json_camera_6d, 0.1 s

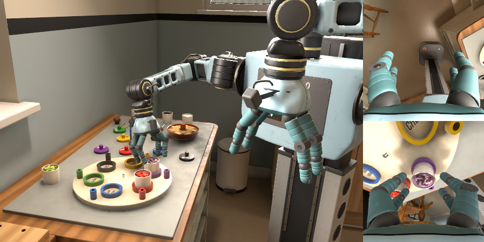R -100 116 1071, 15 98 13, 74 -20 64, 63, tips 19 -40 131, 19 40 131, -19 41 131, -19 -40 131. L 151 58 533, -2 94 33, -69 -25 68, 112, tips 19 66 131, 19 -66 131, -19 -66 131, -19 66 131. Base. Camera 561, 2 -94 -33
{"right": {"position": [-0.100, 0.116, 1.071], "rotation": [-0.653, 0.003, 0.757, 0.741, -0.201, 0.641], "gripper": 0.063, "thumb": [0.019, -0.040, 0.131], "index": [0.019, 0.040, 0.131], "middle": [-0.019, 0.041, 0.131], "ring": [-0.019, -0.040, 0.131]}, "left": {"position": [0.151, 0.058, 0.533], "rotation": [-0.728, 0.214, -0.652, -0.686, -0.250, 0.684], "gripper": 0.112, "thumb": [0.019, 0.066, 0.131], "index": [0.019, -0.066, 0.131], "middle": [-0.019, -0.066, 0.131], "ring": [-0.019, 0.066, 0.131]}, "base": [0.000, 0.000, 0.000]}

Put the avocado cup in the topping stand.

{"right": {"position": [-0.124, 0.088, 1.045], "rotation": [-0.556, -0.033, 0.831, 0.822, -0.167, 0.544], "gripper": 0.064, "thumb": [0.019, -0.040, 0.131], "index": [0.019, 0.041, 0.131], "middle": [-0.019, 0.040, 0.131], "ring": [-0.019, -0.041, 0.131]}, "left": {"position": [0.151, 0.058, 0.533], "rotation": [-0.728, 0.213, -0.652, -0.686, -0.251, 0.683], "gripper": 0.112, "thumb": [0.019, 0.066, 0.131], "index": [0.019, -0.066, 0.131], "middle": [-0.019, -0.066, 0.131], "ring": [-0.019, 0.066, 0.131]}, "base": [0.000, 0.000, 0.000]}
